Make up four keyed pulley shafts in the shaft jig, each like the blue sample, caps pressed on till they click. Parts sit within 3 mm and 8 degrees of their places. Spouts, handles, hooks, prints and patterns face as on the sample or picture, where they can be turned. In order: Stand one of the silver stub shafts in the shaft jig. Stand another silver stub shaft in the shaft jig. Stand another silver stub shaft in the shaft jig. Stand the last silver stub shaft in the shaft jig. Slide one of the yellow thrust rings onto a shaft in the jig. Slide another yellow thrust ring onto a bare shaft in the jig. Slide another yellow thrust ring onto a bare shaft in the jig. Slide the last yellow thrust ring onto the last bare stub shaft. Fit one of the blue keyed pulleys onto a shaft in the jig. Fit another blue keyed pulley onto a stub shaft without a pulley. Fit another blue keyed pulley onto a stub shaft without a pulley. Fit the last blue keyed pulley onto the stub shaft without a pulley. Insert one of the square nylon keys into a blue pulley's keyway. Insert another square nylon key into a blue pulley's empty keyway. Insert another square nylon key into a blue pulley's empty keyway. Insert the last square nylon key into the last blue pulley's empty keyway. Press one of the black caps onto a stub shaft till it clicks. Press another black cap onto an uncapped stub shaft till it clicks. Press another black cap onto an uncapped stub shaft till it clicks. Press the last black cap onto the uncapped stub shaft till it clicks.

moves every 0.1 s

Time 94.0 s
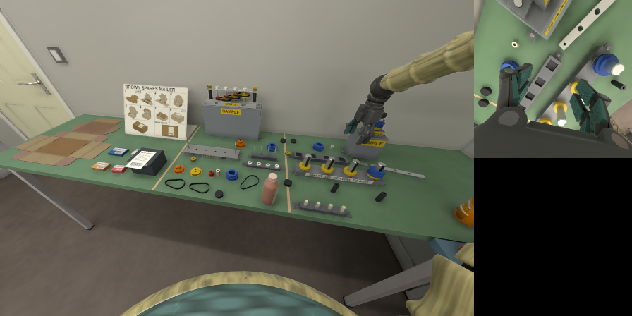C541 R641604414500600500513500401080e615492310

R476526541
R477529540
R477531539
R478533537
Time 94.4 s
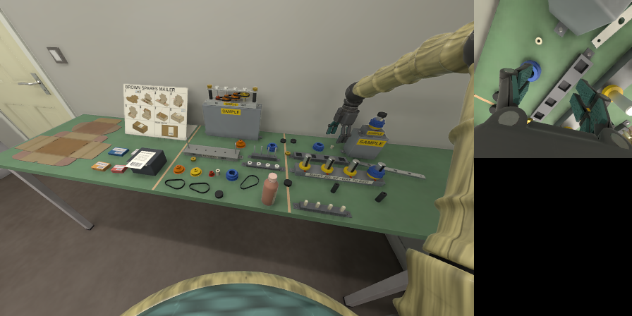C541 R630617432500600500513500401080e609505327

R482535532
R485534526
R490527516
R496518507
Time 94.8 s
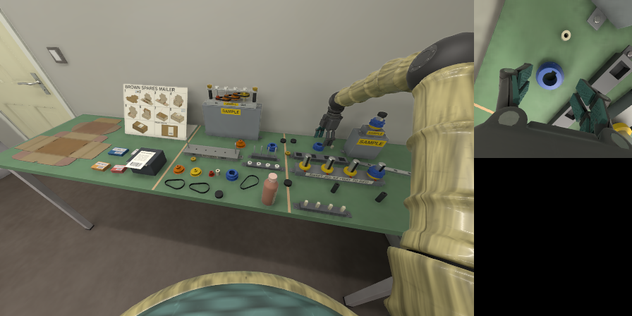C541 R624631444500600500514500401080e604518338

R499508501
hold
hold
hold
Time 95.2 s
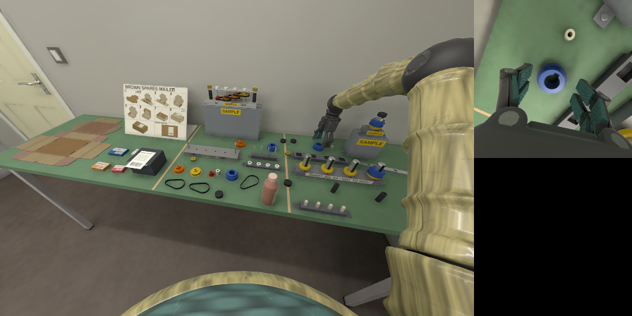C541 R623633444500600501513501401080e604519339

R499509500500499500500
R498518501
R499520501
R500515500
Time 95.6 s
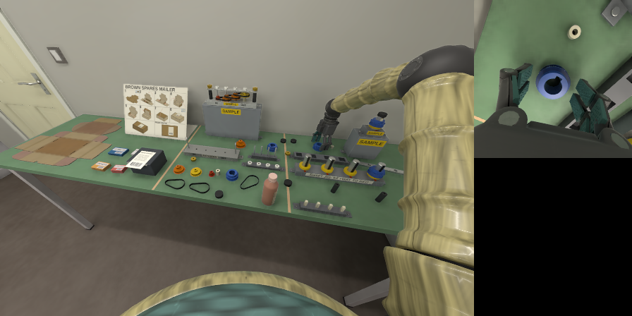C541 R623639445500600501514501401080e604523341

R500509499
R499503500500500500475
R499500500
hold
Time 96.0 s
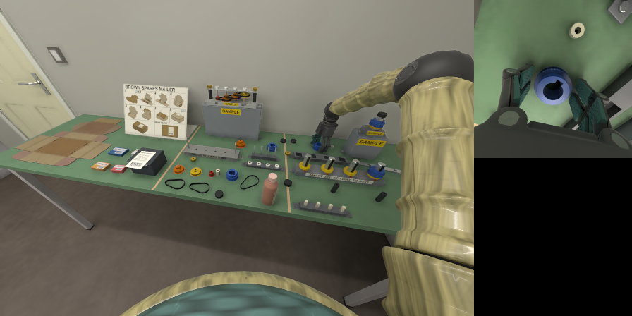C541 R623642445500600501514501401076e604524342

hold
hold
hold
R500497500
R500489498500501500500
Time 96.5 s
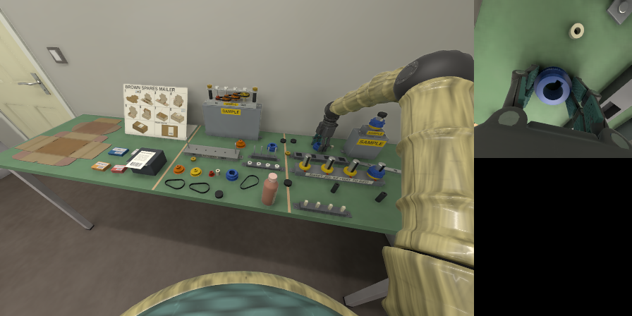C541 R623641445500600501514501401060e604524342

R500478495500504500500
R502467485500512500500
R504462474500520499500e493460479
R505462466500526499500e490455475
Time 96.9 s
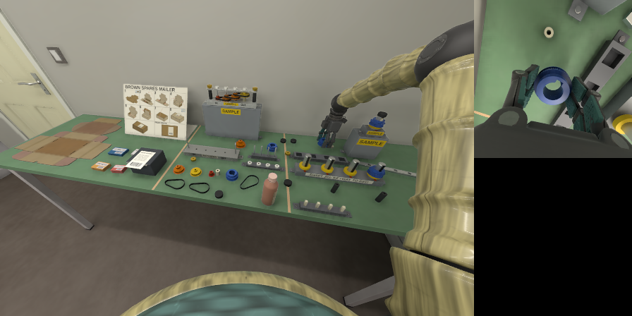C541 R625628437500600502492502400060e603512336

R506465461499529500500e489456473
R507471459499532501500
R508478458499533500500
R507484457499533500500
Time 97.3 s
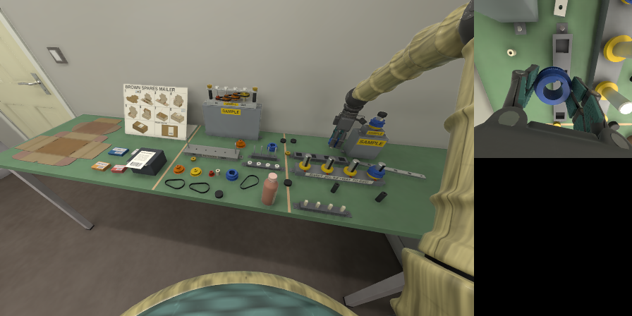C541 R628617419500600502447501415060e598494324

R507487457499534500500
R507488457499534500500
R508489456499534500500
R508490457499534500500
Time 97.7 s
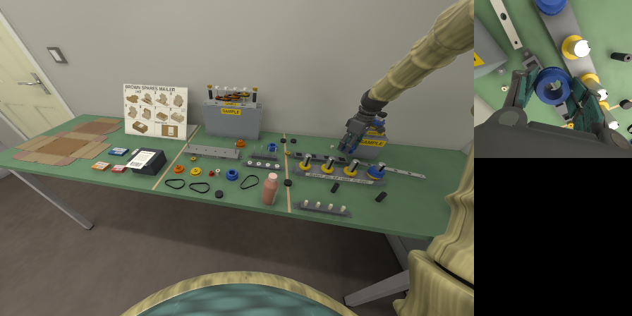C541 R632612400500600502412501452060e592482315

R507491457499533500500
R506493462499529500500e478484489
R505496469499525500500
R503502481499516500500
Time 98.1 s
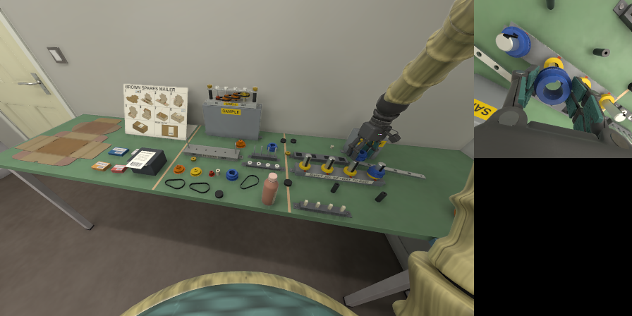C541 R634610387500600501401500488060e584475309

R502507491499507500500
R501507497
hold
hold
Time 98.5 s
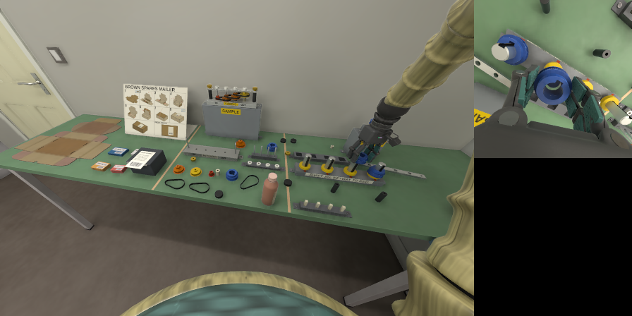C541 R635612384500600500400500495060e583475310

hold
hold
hold
R499502500
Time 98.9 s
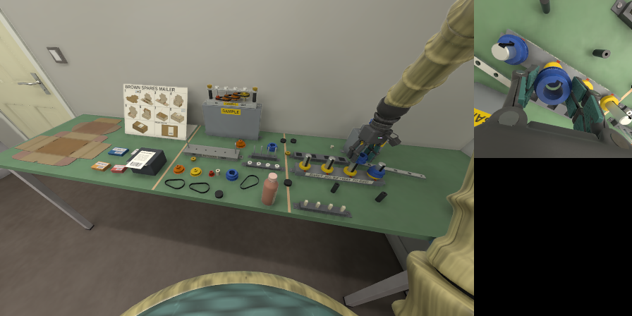C541 R635612384500600500400500494060e583475310

R499503500
R499505500500501499500
R499505500
R499505500
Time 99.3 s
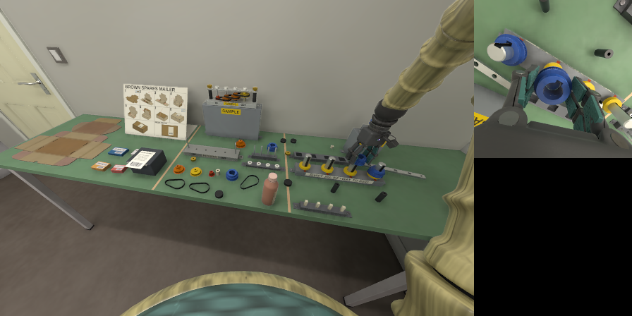C541 R635615384500600500400500495060e583476311

R499504500
R500503500
hold
hold
R499500499
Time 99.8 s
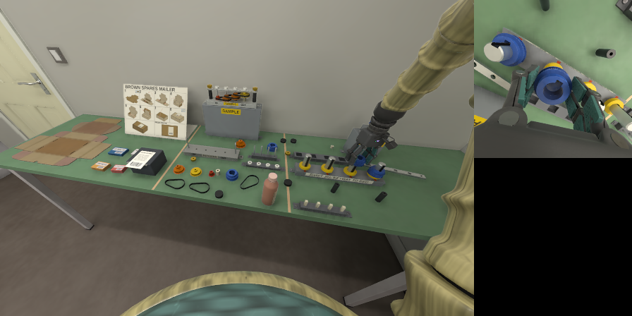C541 R635616384500600500400500495060e583477312

R499507499
R499515500
R500522500
R500525500
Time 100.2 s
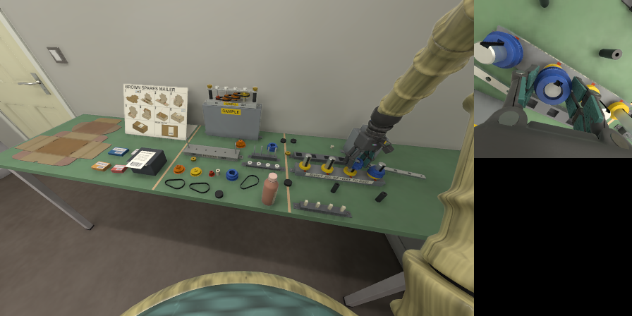C541 R635622384500600500400500495060e585480315

R499520499
R499512499
R499506499
R500503500501500500520
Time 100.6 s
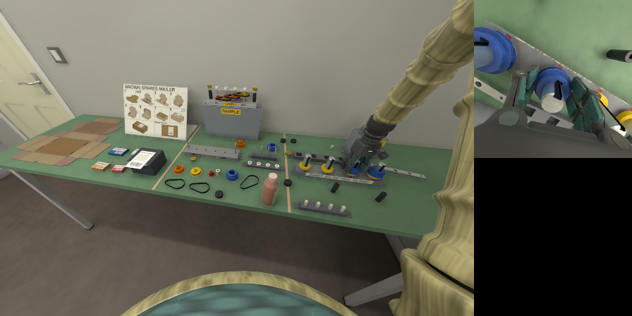C541 R635629384501600501400501495060e587483317

hold
hold
hold
R499497500
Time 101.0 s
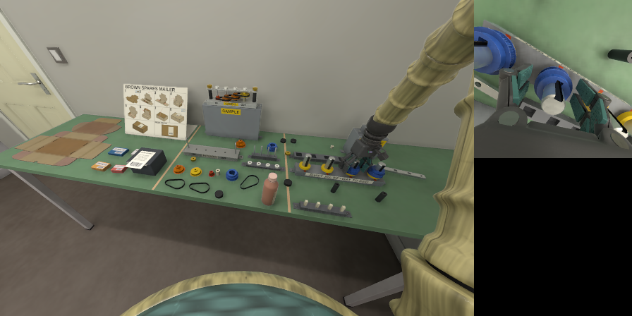C541 R635629384500600501400500495080e588483317

R499488499
R498477500500499500500
R493470504500497500500
R486469510499494500500
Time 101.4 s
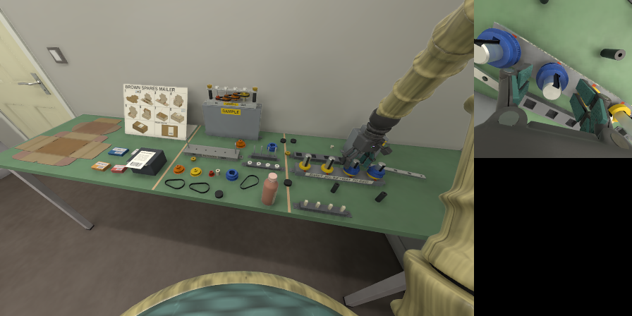C541 R633621385500600501400500493080e585479314

R476473518499489500500e482491495
R467479524500485500500e482494499
R462486527500483500500e484498503
R461493527500483500500
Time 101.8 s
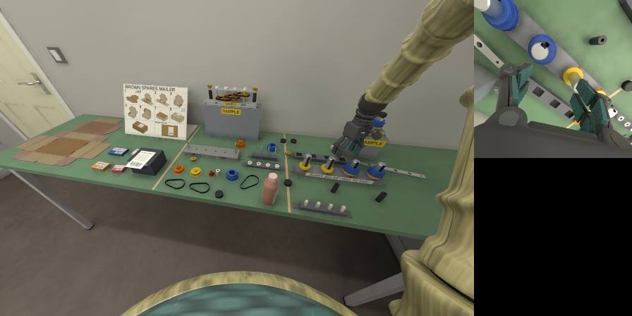C541 R621611394500600501404501473080e578476313

R462498527500483500500
R461498528500482501500
R461498528500482501500
R461498528501483500500
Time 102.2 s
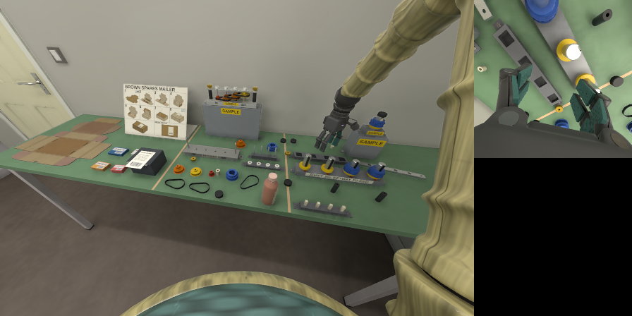C541 R604610407500600500414500448080e573478317

R461498528501483500500
R461498527500483500500
R461498528500482500500
R461498528500482501500e489510514
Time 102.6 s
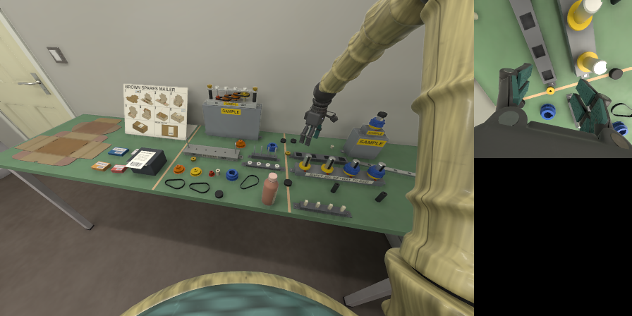C541 R587610419501600500431501428080e569482323

R461499527500483501500
R462500527501483500500
R462506527501482500500
R462513527500483501500
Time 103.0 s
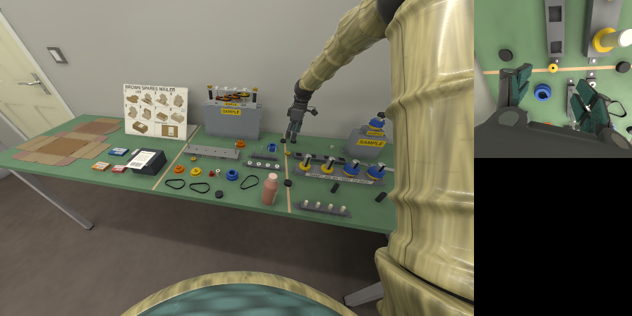C541 R570611431501600501453501412080e564488330

R464524525500484501500
R469533523501486500500
R474538519501488500500
R479538514501491501500
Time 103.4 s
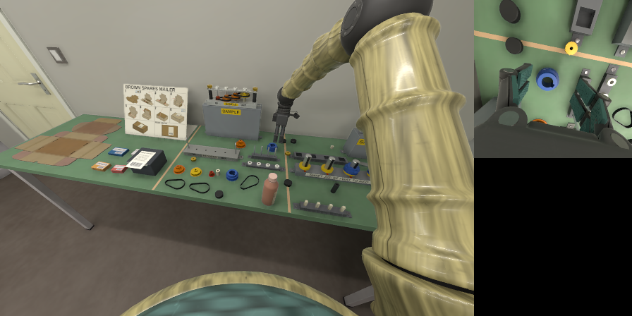C541 R556623441500600500473500404080e560501340

R487530509501494501500
R494520504
R498509500
R499502499500500500500
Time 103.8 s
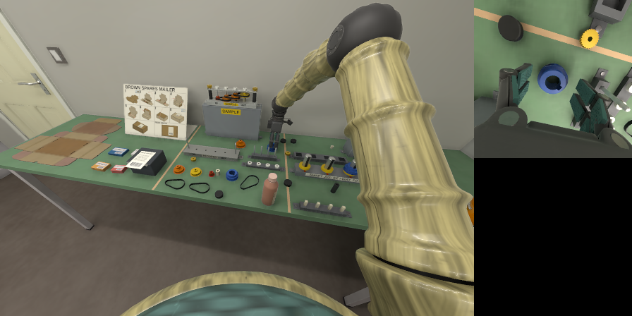C541 R552633444500600501478501402080e559507345

hold
hold
hold
hold
R499509500
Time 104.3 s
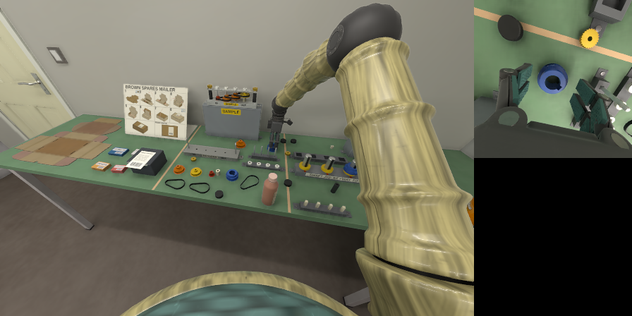C541 R552633444500600500478500402080e559507345

R499518500500499500500
R499520500
R500515500
R500508500
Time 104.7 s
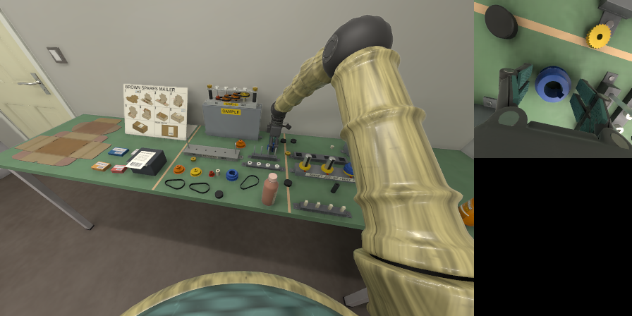C541 R552640444500600500479500402080e559512347

R500504500
hold
hold
R499499499501500500475
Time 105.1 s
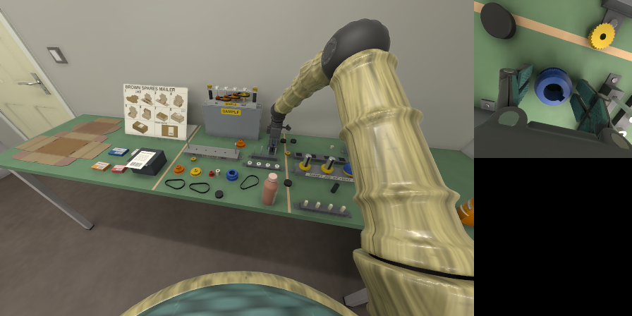C541 R552642444500600500479500402080e559512348

hold
hold
R500500500
R500498500
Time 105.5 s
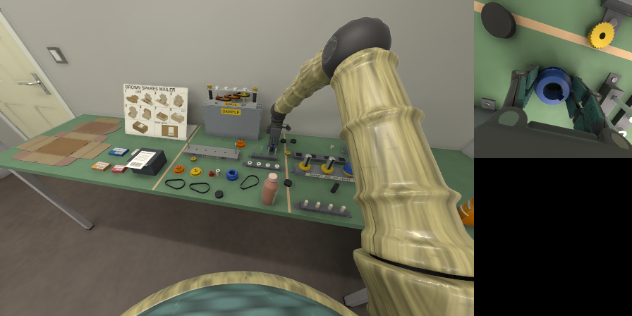C541 R552642444500600501479501402061e559512347

R500490500
R500478499e497489493
R502464497
R503454494500499500500
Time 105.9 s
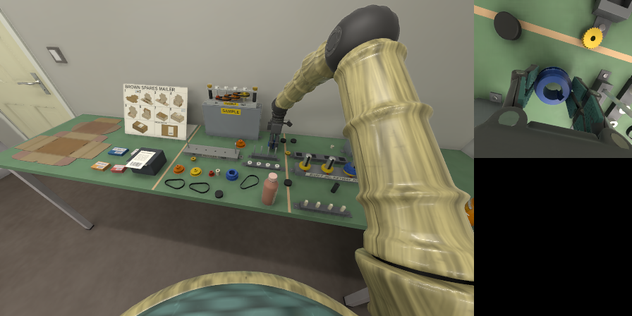C541 R552633443500600501479501402061e558506344

R506450490499497500500
R508451486499496500500
R512455481500495500500
R516460475500494500500
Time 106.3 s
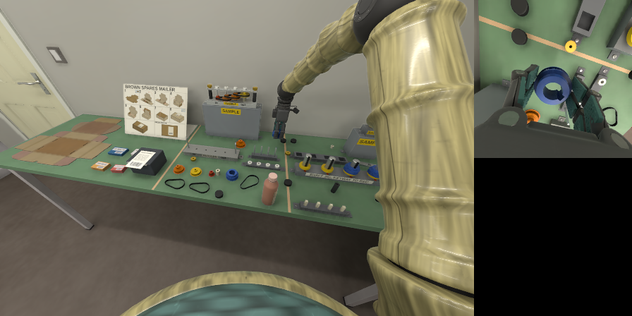C541 R555614439500600501484501401061e563493333

R521471467499492500500
R524482461499491500500
R526492458499490500500e523475470
R527497456499489500500
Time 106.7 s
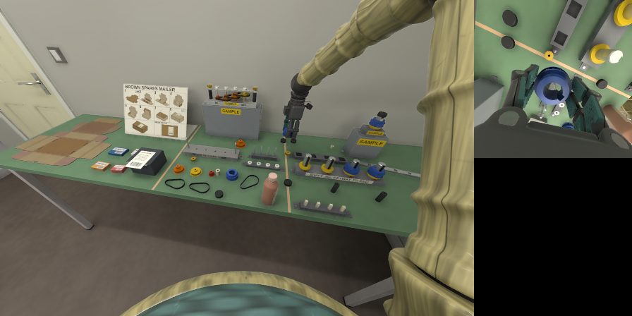C541 R566604421499600501498501400061e572481320

R527499456499489499500
R527501457499489500500
R526504459499490500500
R524507462500491500500
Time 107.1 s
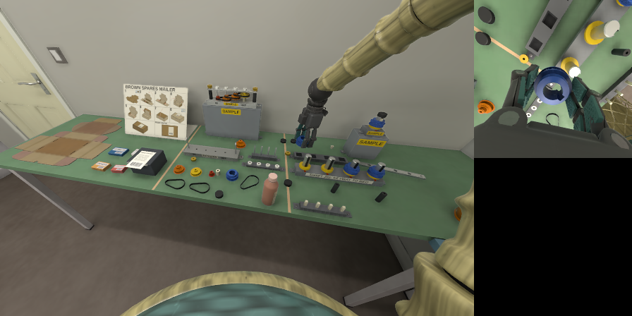C541 R578604403499600501515501401061e585474307

R517511472500493499500
R510513482499495499500
R504515492499498500500
R501514498
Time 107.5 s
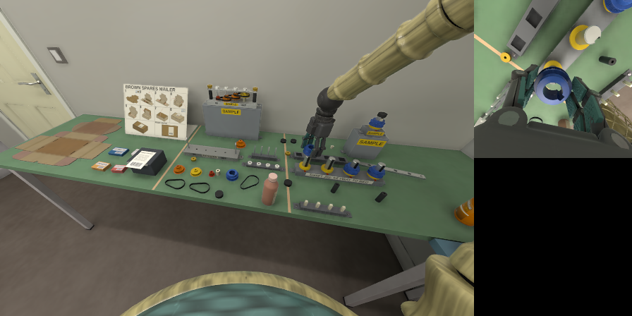C541 R583610394500600501522501402061e590473303

R501508500
R500502500
R499499500
hold
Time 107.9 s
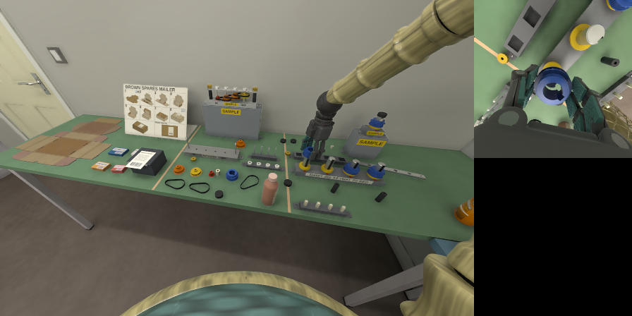C541 R583612394500600501522501402061e591474305

hold
R499502500500499500500
R498504500
R498505500
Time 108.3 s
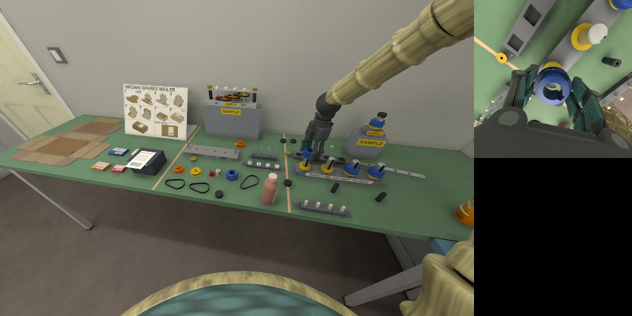C541 R583614394500600501523501403061e591475305

R499504500
R500504499
R500505499
R499505499
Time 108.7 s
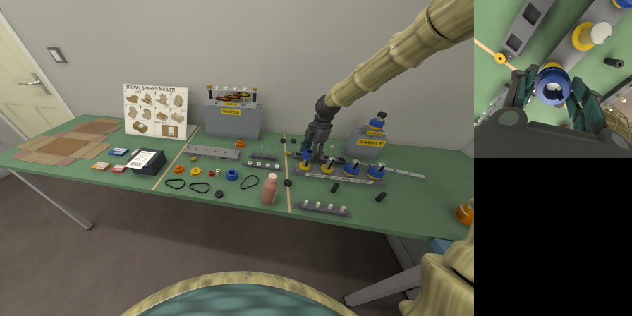C541 R583616394500600501523501403061e590475307

hold
hold
R500500499
R500507500
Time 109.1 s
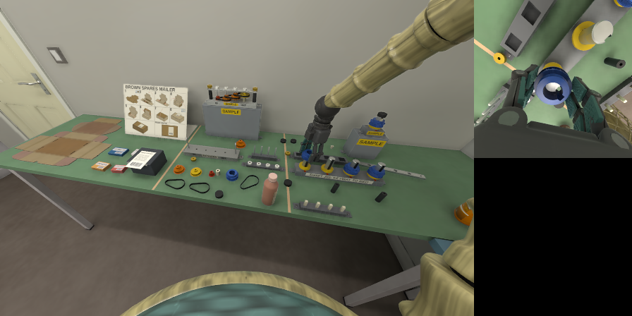C541 R583617394500600501523501403061e591476307

R499515500
R499522500
R500524499
R500520499
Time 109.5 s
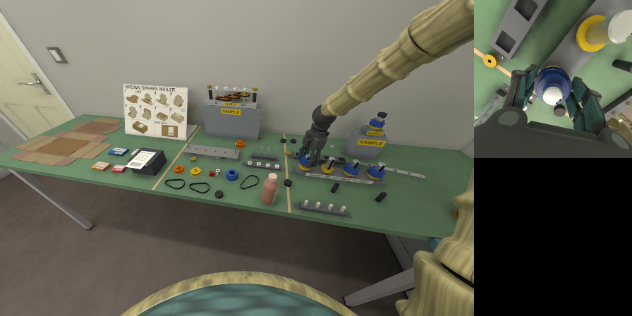C541 R583626394500600501523501403061e590480312

R499513499e495506508
R499507499e495503505
R499504499500500500519e498501503
Re500500501
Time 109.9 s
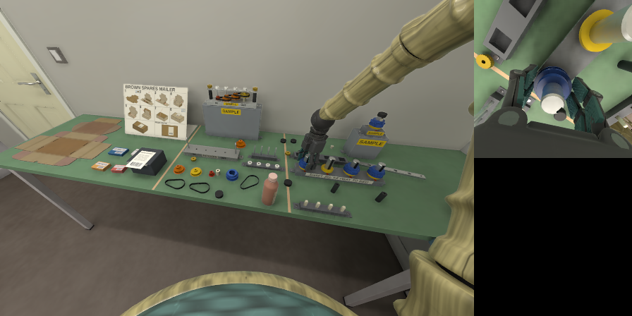C541 R583630394500600501523501403073e589481315

hold
hold
R500497500
R500487500
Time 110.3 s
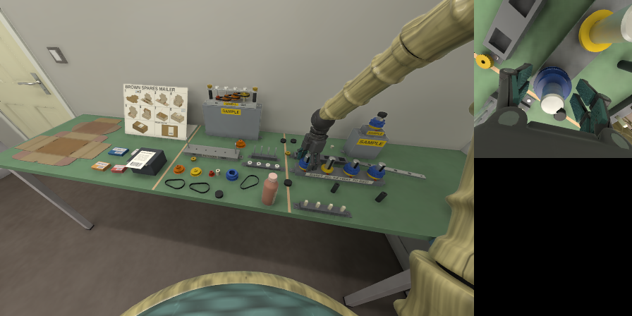C541 R583629394499600501523501403080e589481315

R498476500
R491468499500499499500
R482466498500498499500
R468469497500497500500
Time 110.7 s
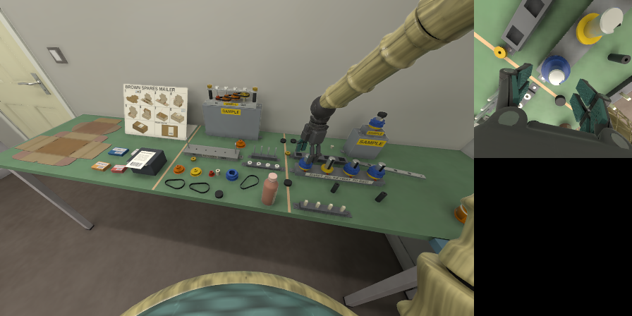C541 R578615394500600501525501403080e587475308

R457475497500497500500
R450485496500496500500
R445493495500496500500
R443498495500496500500
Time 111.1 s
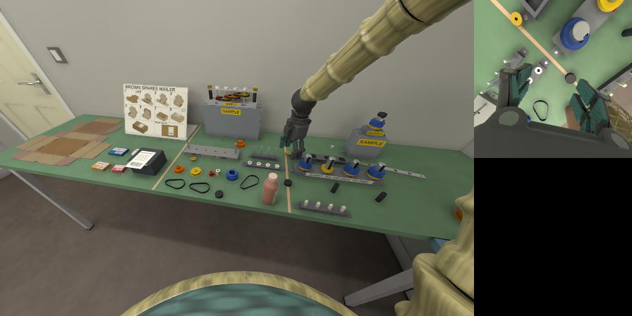C541 R558609392500600501530501404080e576470305

R444500495499496501500
R444500495499495501500
R444500496500495501500e467499504
R443500496500496500500e465499503
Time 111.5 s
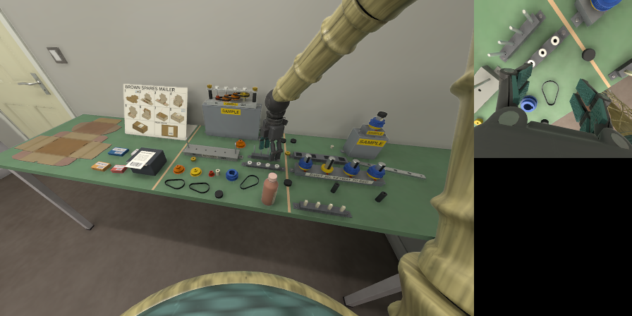C541 R534610390500600501536501407080e561469307

R442500495500496500500e468501504
R445505495500495501500e469503506
R447512495500495501500e468507509
R451523496500496501500
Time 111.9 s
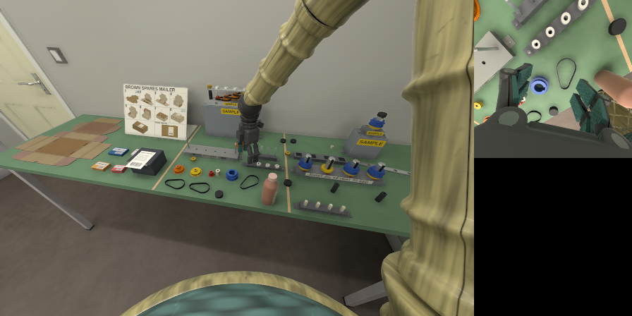C541 R507613387501600501543500410080e546471310

R457533497500497501500
R466539497500498501500
R474539498500498501500
R484530499
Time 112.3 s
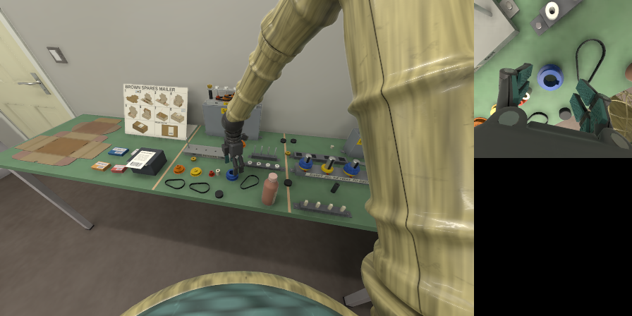C541 R493629386500600500546500411080e534479319

R493520499501499500500
R498509499
hold
hold
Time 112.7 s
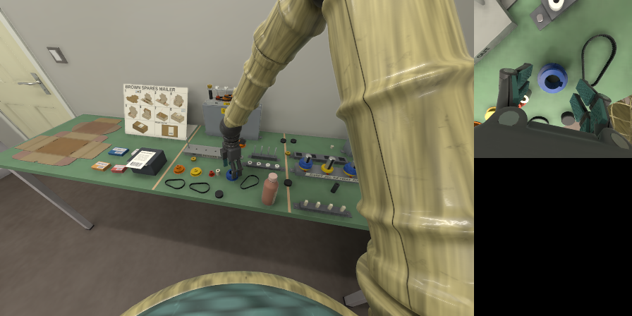C541 R492633386500600501547501412080e531482321

hold
R500500500
hold
R500505500
R499515500
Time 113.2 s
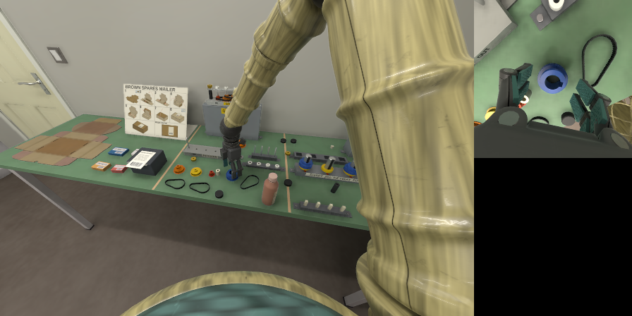C541 R492634386500600501547501412080e531482322

R499520500
R499518500
R499512500
R500506499
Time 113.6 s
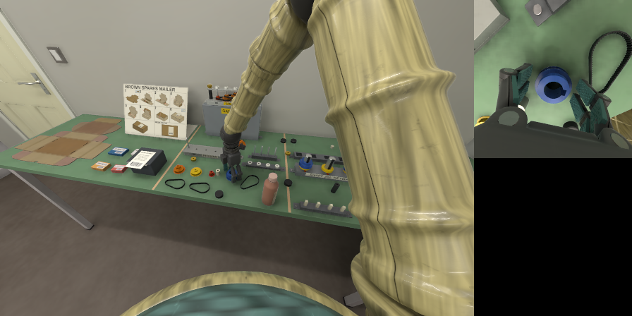C541 R491641386500600501547501412080e529487325

hold
R500501500
R500500500500500500475
hold
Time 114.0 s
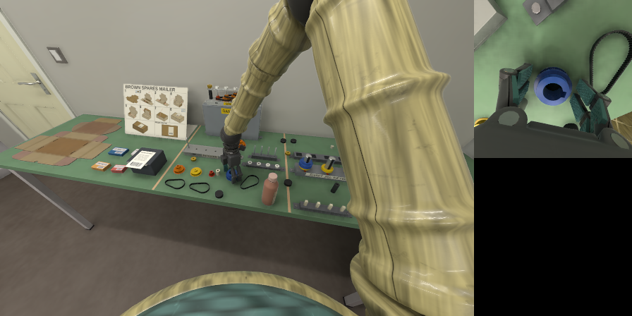C541 R491642386500600501547501412080e529487326

hold
hold
R500498500
R501488500
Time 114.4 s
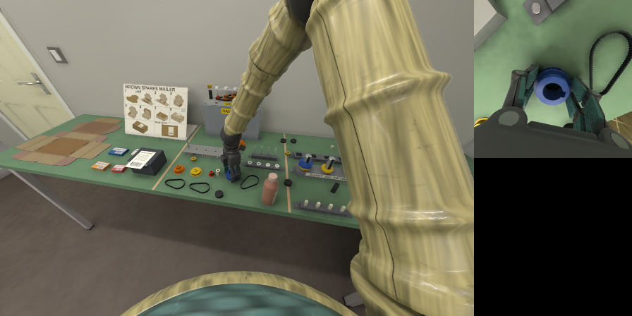C541 R491642386500600501547501412061e529487326

R503476500e508486488
R511463500500502500500e515479481
R520454500500504500500e523474476
R527452500499505501500e527474474
